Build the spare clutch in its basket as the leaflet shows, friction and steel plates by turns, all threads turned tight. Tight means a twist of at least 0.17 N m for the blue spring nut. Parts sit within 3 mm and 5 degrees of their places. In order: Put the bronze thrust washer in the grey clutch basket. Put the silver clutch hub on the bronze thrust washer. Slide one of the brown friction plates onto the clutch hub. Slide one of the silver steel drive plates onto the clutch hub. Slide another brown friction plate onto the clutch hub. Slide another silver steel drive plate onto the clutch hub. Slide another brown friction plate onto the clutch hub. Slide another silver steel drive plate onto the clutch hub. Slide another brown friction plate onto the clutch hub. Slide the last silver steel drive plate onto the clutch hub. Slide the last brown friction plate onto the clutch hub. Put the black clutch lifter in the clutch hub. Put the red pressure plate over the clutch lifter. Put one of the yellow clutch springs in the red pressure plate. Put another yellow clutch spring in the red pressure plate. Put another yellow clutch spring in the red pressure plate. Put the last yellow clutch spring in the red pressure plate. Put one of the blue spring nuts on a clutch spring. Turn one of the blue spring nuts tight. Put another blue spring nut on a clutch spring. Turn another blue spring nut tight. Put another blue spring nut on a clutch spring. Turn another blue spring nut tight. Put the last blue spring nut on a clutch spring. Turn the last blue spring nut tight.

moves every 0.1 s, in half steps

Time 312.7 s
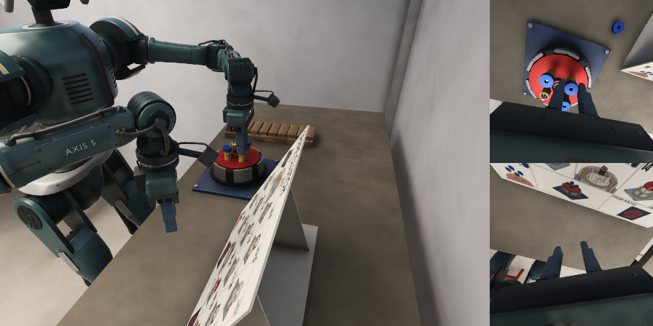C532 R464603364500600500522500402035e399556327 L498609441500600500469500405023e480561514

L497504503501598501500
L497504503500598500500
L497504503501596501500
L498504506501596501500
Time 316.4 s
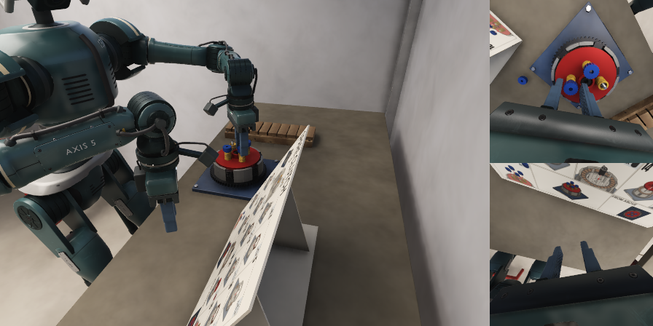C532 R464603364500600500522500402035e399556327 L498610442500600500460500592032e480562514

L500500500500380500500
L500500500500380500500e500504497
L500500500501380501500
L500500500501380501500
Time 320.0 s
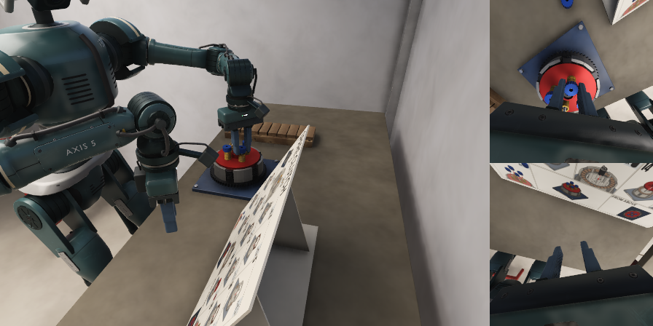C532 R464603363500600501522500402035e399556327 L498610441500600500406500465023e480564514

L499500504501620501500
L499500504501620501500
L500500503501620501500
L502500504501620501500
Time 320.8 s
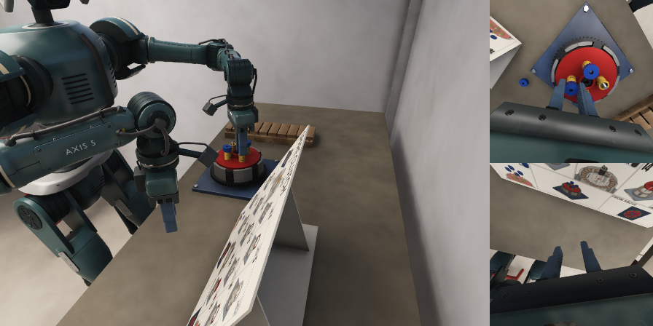C532 R464603364500600500522500402035e399556327 L497610442500600500485500599023e480561514

L503500503501620499500e501488501
L501500501500620500500
L501500501500620500500
L501500501500620500500
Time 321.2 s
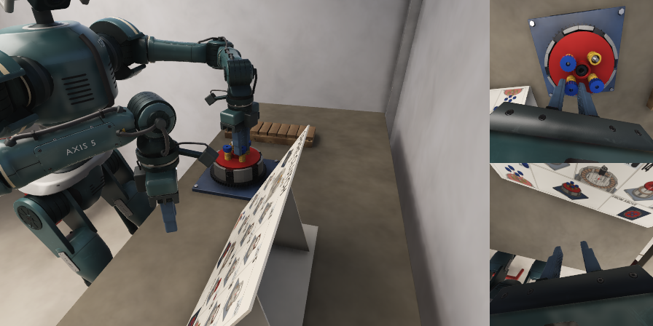C532 R464603364500600500522500402035e399556327 L497610442500600500568500573023e481559515

L501500501500612500500
L500500500500570500500
L500500500500526500500
hold
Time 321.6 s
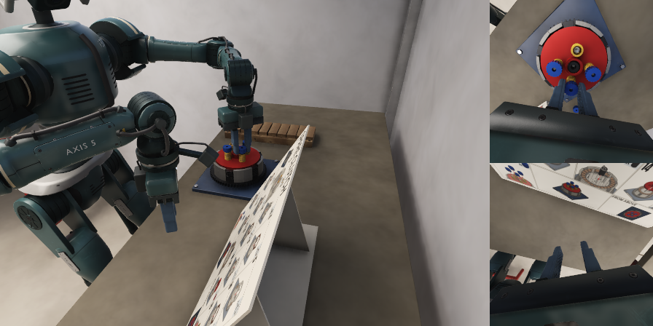C532 R464603364500600500522500402035e399556327 L497610442500600500592500539023e481559515

hold
L500500500500450500510e500494503
L500500500500400500509
L500500500500382500500
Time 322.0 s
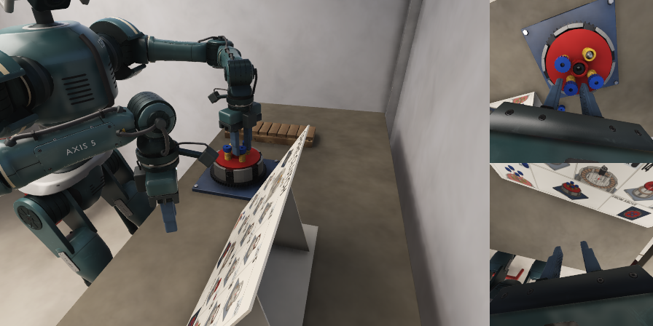C532 R464603364500600500522500402035e399556327 L498610442500600500565500576032e481559515

L500500500500380500500
L500500500500380500500
L500500500500380500500e500504497
L500500500500380500500
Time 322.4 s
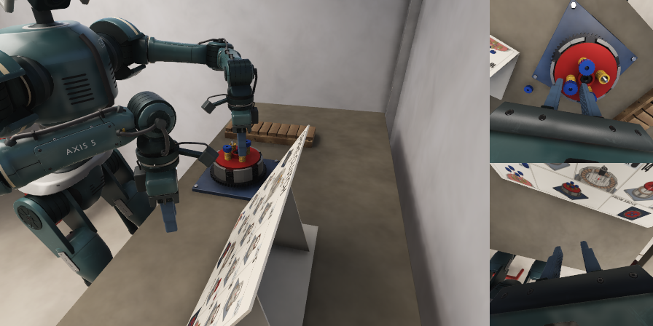C532 R464603364500600500522500402035e399556327 L498610442500600500481500598032e480560515

L500500500501380501500
L500500500501380501500e500504497
L501500499500380500500
L500500500501380499500
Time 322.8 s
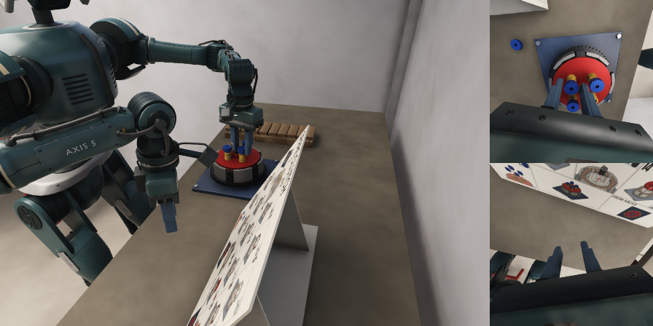C532 R464603364500600500522500402035e399556327 L498610442500600500412500547032e480562514

L500500500500380500500
L499500499500380500500
L500500500500380500500e500504497
L500500500500380500500
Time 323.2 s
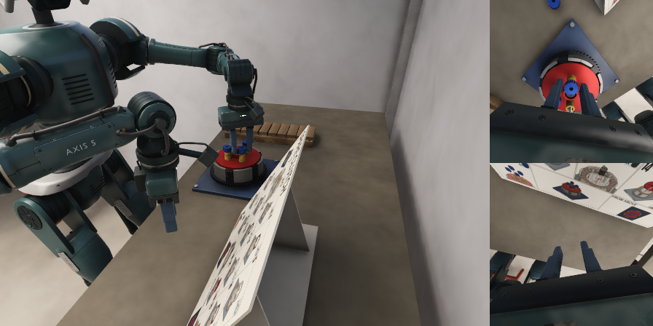C532 R464603364500600500522500402035e399556327 L498610442500600500408500461032e480564514

L500500500500380500500
L500500500500380500500
L500500500500380500500e499508499
L500500500500380500500
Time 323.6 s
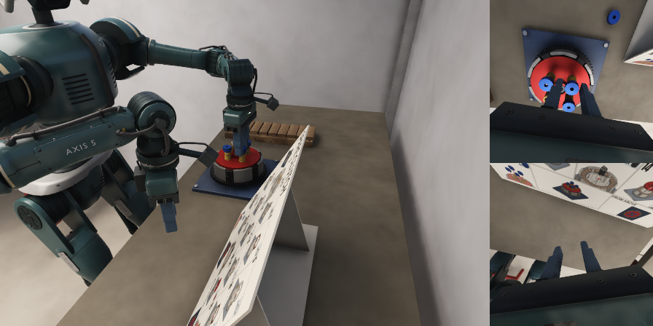C532 R464603364500600500522500402035e399556327 L498610442500600500472500404032e480566514

L500500500500380500500
L500500500500380500500
L500502500500380500500e499508499
L500500500500380500500
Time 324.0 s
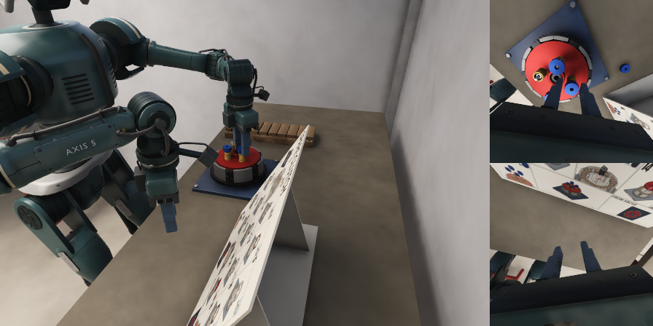C532 R464603364500600500522500402035e399556327 L498610442500600500557500418032e479568513

L500500500500380500500
L500500500500380500500
L500500500500388500500
L500500500500428500500e499504499
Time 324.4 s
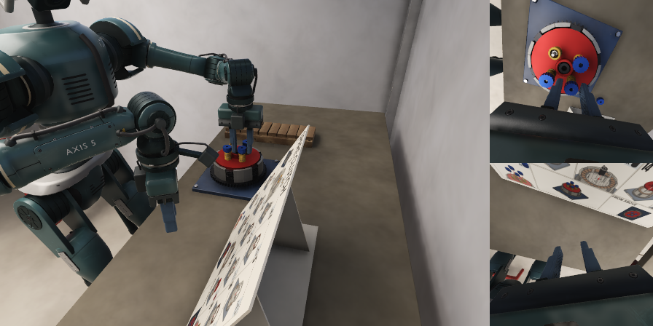C532 R464603364500600500522500402035e399556327 L498610442500600500599500487032e478572512

hold
L500500500500496500500
L500500500
L500500500500508500468
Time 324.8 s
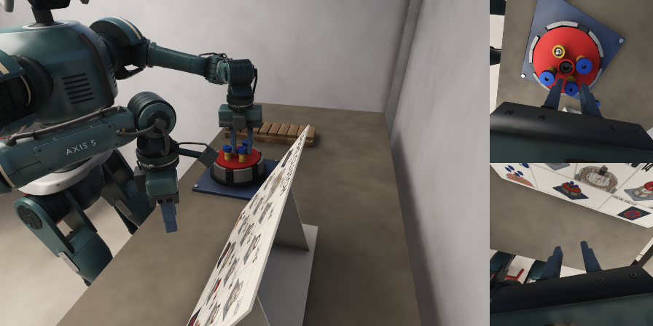C532 R464603364500600500522500402035e399556327 L498610442500600500600500491032e478571512

L500500500500550500500
L500500500500594500500
L500500500500616500500
L500500500500620500500
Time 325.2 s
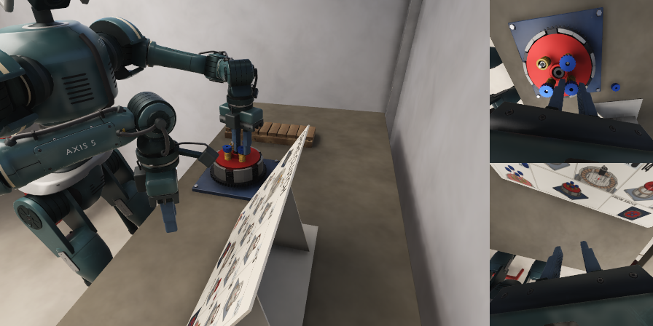C532 R464603364500600500522500402035e399556327 L498610442500600500572500431023e479570513

L499500501500620500500e505480507
L499500501500620500500
L499500501500620500500
L499500501500620500500
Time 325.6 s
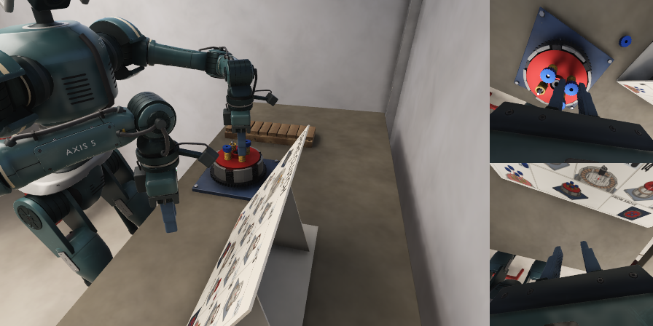C532 R464603364500600500522500402035e399556327 L498610442500600500491500400023e480567513

L499500501500622500500
L499500501500622500500
L499500501501620501500e502488504
L500500503501620501500
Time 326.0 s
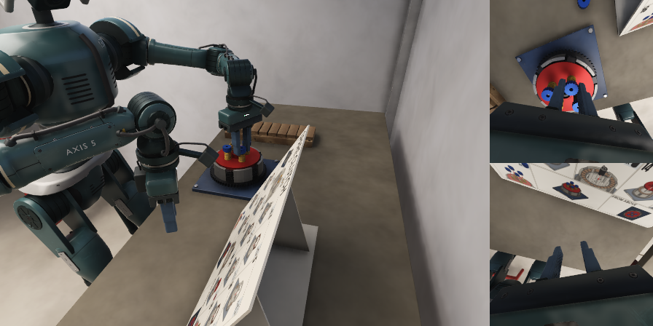C532 R464603364500600500522500402035e399556327 L498610442500600500417500445023e480565514

L500500503501620501500
L500500503500620500500
L500500503501620501500e502486504
L500500503501620501500
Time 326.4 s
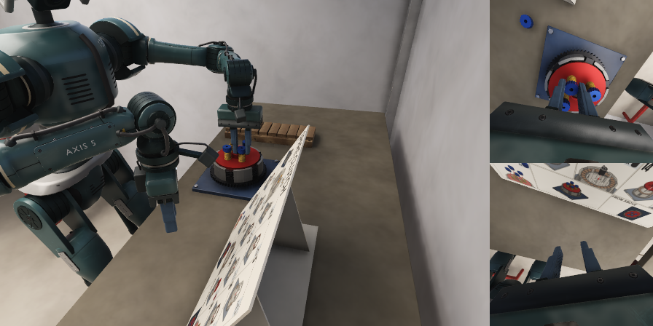C532 R464603364500600500522500402035e399556327 L497610442500600500405500530023e480563514

L500500503501620501500
L502500504501620501500
L502500504500620500500
L502500504500620500500e501488501
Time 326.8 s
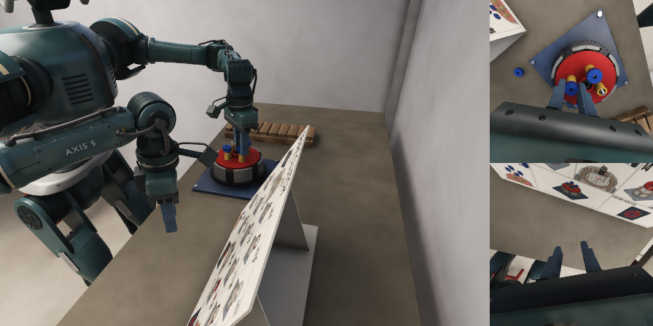C532 R464603364500600501522500402035e399556327 L497610442500600500464500593023e480561514

L501500501500620500500
L501500501500620500500
L501500501500620500500
L501500501500620500500
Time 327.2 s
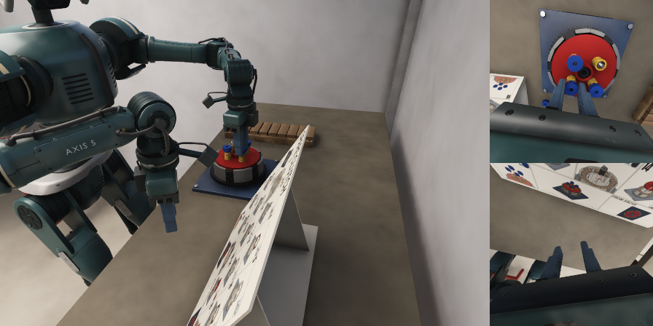C532 R464603364500600500522500402035e399556327 L497610442500600500550500587023e481560514

L501500501500620500500e501488501
L501500501500612500500
L501500501500570500500
L501500501500526500500
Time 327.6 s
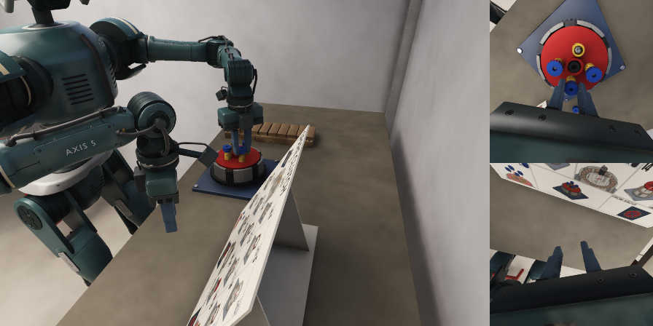C532 R464603364500600500522500402035e399556327 L497610442500600500592500539023e481558515

hold
hold
L500500500500450500510
L500500500500400500509
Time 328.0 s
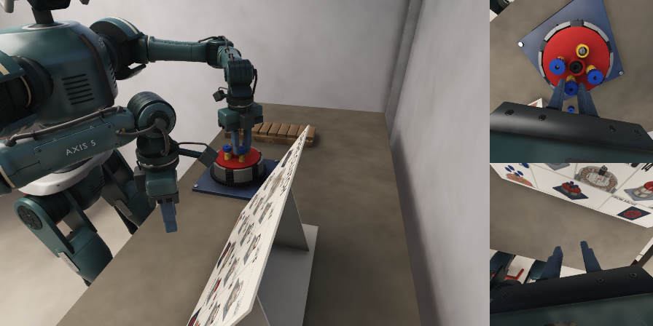C532 R464603364500600500522500402035e399556327 L498610442500600500580500560027e481559515

L500500500500380500500
L500500500500380500500e500500500
L500500500500380500500
L500500500500380500500
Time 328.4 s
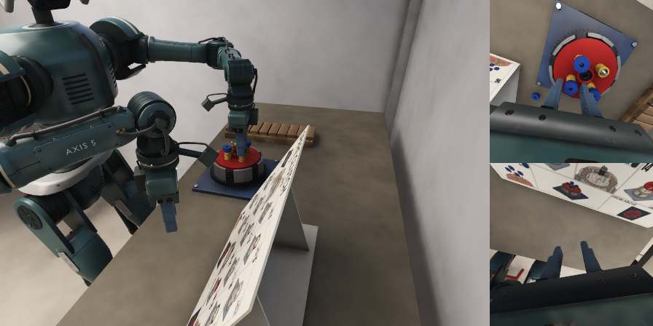C532 R464603364500600500522500402035e399556327 L498610442500600500503500600032e481559515

L500502500500380500500
L500500500500380500500
L499500499501380501500e500502497
L499500499501380501500
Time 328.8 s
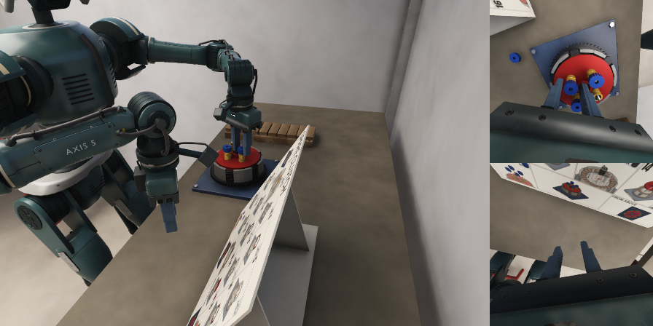C532 R464603364500600500522500402035e399556327 L497610442500600500424500565032e480561514

L500498500500380500500
L500500500500380500500
L500500500500380500500
L500500500500380500500e500504497
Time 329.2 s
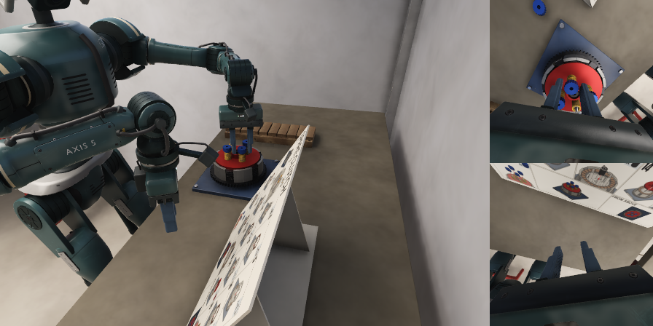C532 R464603364500600500522500402035e399556327 L497610442500600500402500482032e480563514

L500500500500380500500
L500500500500380500500
L500502500501380501500
L500500500501380501500
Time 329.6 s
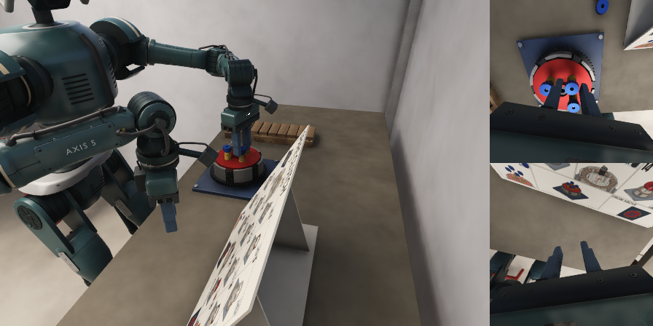C532 R464603364500600500522500402035e399556327 L498610442499600500452500412032e480565514

L500500500500380500500e499508499
L500500500501380499500
L500500500500380500500
L500500500500380500500
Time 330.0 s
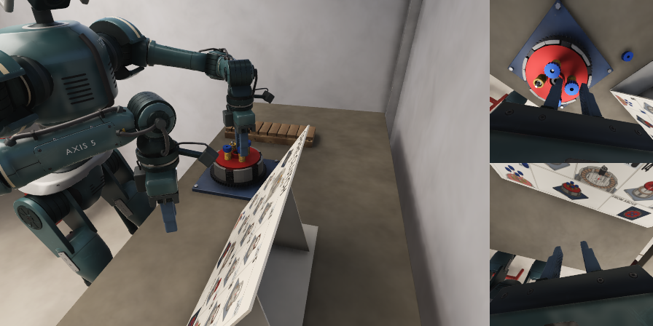C532 R464603364500600500522500402035e399556327 L498610442500600500538500408032e479568513

L500500500500380500500e499508499
L500500500500380500500
L500500500500380500500
L500500500500388500500
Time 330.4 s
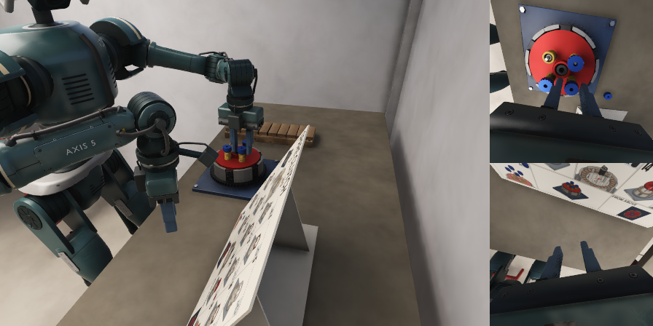C532 R464603364500600500522500402035e399556327 L498610442500600500596500471032e479571513

L500500500500430500500
L500500500500474500500
hold
hold
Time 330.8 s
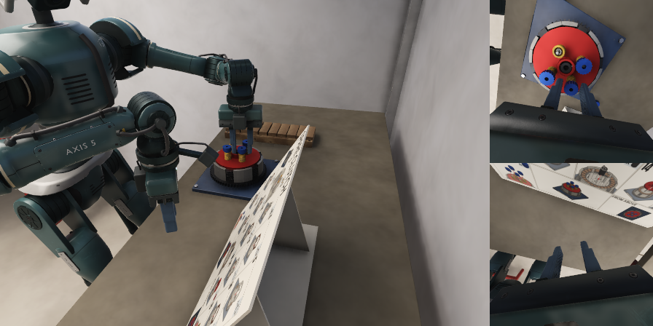C532 R464603364500600500522500402035e399556327 L498610442500600500600500492032e478572512

L500500500500550500468
L500500500500600500500e504482504
L500500500500618500500
L500500500500620500500
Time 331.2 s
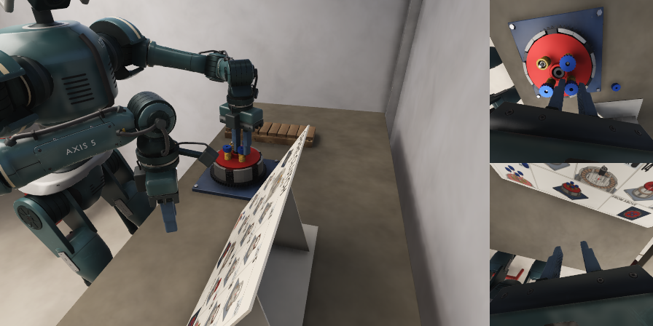C532 R464603364500600500522500402035e399556327 L498610442500600500572500431023e479569513

L500500500500620500500
L499500501500620500500e503484505
L499500501500620500500
L499500501500620500500
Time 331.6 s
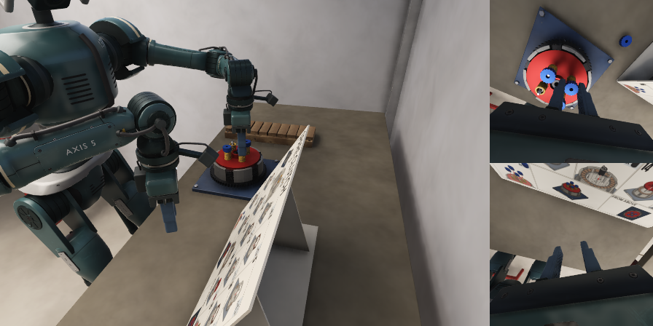C532 R464603363500600500522500402035e399556327 L498610442500600500491500400023e480567513

L499500501500620500500
L499500501500622500500
L499502501500622500500e503484503
L500502503500620500500
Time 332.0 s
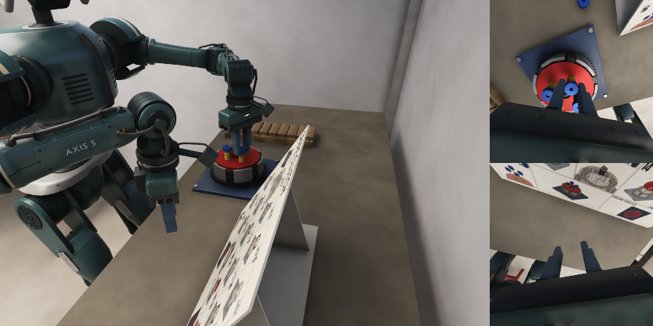C532 R464603364500600500522500402035e399556327 L498610442500600500417500445023e480564514

L500500503500620500500
L500500503500620500500
L500502503501620501500
L500502503501620501500
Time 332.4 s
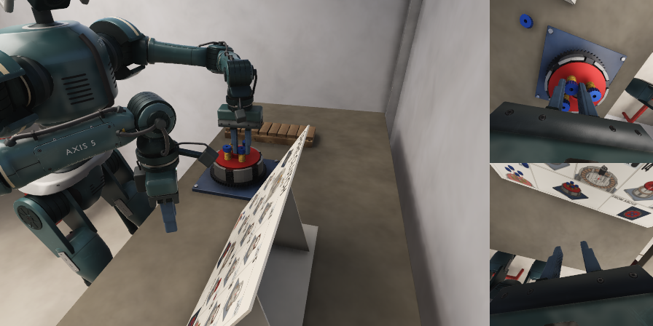C532 R464603364500600500522500402035e399556327 L497610442500600500405500530023e480563514

L500500503500620500500e502488504
L500500503500620500500
L500500503500620500500
L501500501500620500500
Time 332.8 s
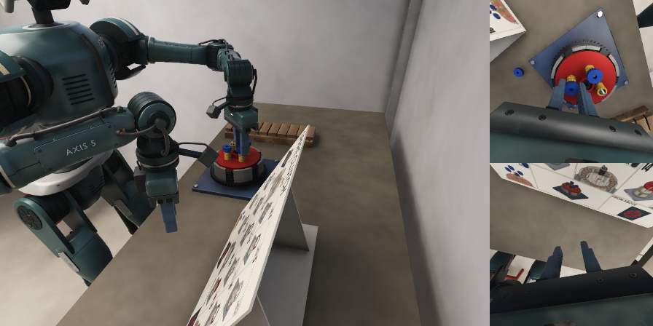C532 R464603364500600500522500402035e399556327 L497610442500600500464500593023e480561514

L501502501500620500500e501490499
L501502501500620500500
L501502501500620500500
L501500501500620500500
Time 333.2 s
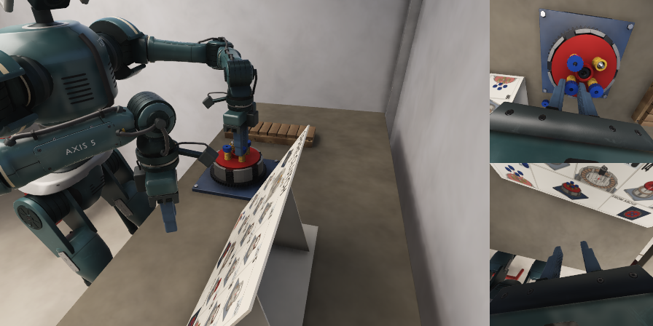C532 R464603364500600500522500402035e399556327 L497610442500600500550500587023e481560514

L501500501500620500500
L501502501500612500500e501488501
L501500501500570500500
L501500501500526500500
